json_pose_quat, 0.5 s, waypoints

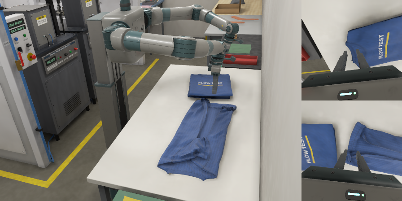R 598 -66 937, -3 0 -100, 1 -100 0, 37. L 588 353 935, -25 0 -97, 1 -100 0, 37. Base. Camera 740 -1524 1687, -31 82 -49, 95 31 -7
{"right": {"position": [0.598, -0.066, 0.937], "rotation": [0.000, -1.000, -0.005, 0.015], "gripper": 0.037}, "left": {"position": [0.588, 0.353, 0.935], "rotation": [0.001, -0.992, -0.006, 0.124], "gripper": 0.037}, "base": [0.000, 0.000, 0.000]}

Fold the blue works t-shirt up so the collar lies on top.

{"right": {"position": [0.538, -0.098, 0.941], "rotation": [0.000, -1.000, 0.005, -0.020], "gripper": 0.040}, "left": {"position": [0.632, 0.241, 0.945], "rotation": [0.002, -0.996, -0.003, 0.089], "gripper": 0.040}}
